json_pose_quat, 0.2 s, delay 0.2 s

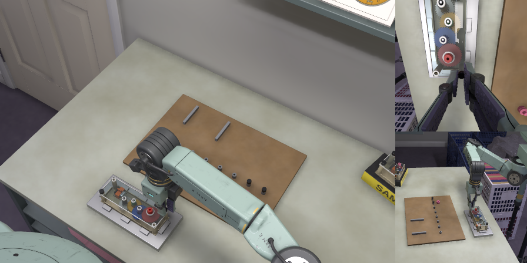R 535 163 79, 0 0 -100, 99 14 0, 9. Base. Camera 148 -277 1148, 46 40 -80, 66 -75 1
{"arm": {"position": [0.535, 0.163, 0.079], "rotation": [0.000, -0.655, -0.755, -0.001], "gripper": 0.009}, "base": [0.000, 0.000, 0.000]}

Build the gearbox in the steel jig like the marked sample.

{"arm": {"position": [0.536, 0.162, 0.070], "rotation": [0.000, -0.655, -0.755, 0.000], "gripper": 0.000}}
